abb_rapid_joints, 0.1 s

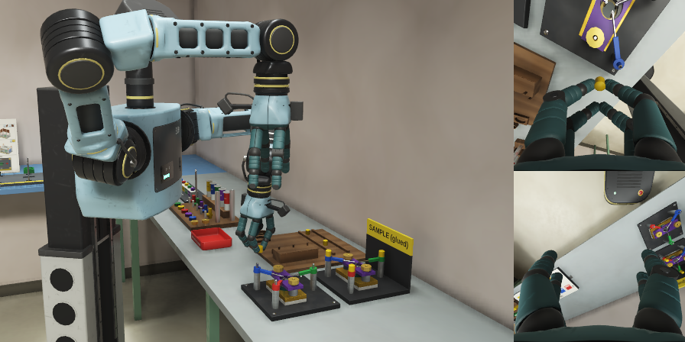R joints -10 132 32 109 -45 91 125, 390 -272 381, 0 0 -100, 0 100 0, 112, tips 19 -66 131, 19 66 131, -19 66 131, -19 -66 131. L joints 96 41 -108 133 -91 80 -28, 298 113 113, -9 6 -99, -48 -88 -1, 9, tips 18 13 131, 19 -12 131, -19 -6 128, -19 6 128. Torso joints 663. Base. Camera 509 -1156 566, -16 97 -20, 99 16 1
T_ROB_R: MoveAbsJ [-9.7,132.3,31.5,109.1,-45.2,90.5,125.0], vmax, fine, tool0;
T_ROB_R: g_MoveTo 111.7;
T_ROB_R: Set_thumb [18.6,-65.8,131.2];
T_ROB_R: Set_index [18.6,65.7,131.2];
T_ROB_R: Set_middle [-18.6,65.7,131.2];
T_ROB_R: Set_ring [-18.6,-65.7,131.2];
T_ROB_L: MoveAbsJ [95.9,41.3,-107.8,132.5,-91.2,79.9,-28.2], vmax, fine, tool0;
T_ROB_L: g_MoveTo 8.6;
T_ROB_L: Set_thumb [18.5,12.9,130.5];
T_ROB_L: Set_index [18.6,-11.8,130.6];
T_ROB_L: Set_middle [-18.6,-5.7,128.3];
T_ROB_L: Set_ring [-18.6,6.1,128.2];
Set_torso [663.3];
Set_base [0.0,0.0,0.0];

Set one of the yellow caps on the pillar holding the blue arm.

T_ROB_R: MoveAbsJ [-9.7,132.2,31.5,109.2,-45.2,90.4,125.1], vmax, fine, tool0;
T_ROB_L: MoveAbsJ [94.3,34.1,-106.3,129.2,-90.8,79.1,-24.2], vmax, fine, tool0;
T_ROB_L: g_MoveTo 0.0;
T_ROB_L: Set_thumb [18.5,3.1,126.9];
T_ROB_L: Set_index [18.6,3.5,123.7];
T_ROB_L: Set_middle [-18.6,2.8,123.7];
T_ROB_L: Set_ring [-18.6,-2.4,123.6];
Set_base [-0.3,0.1,0.0];
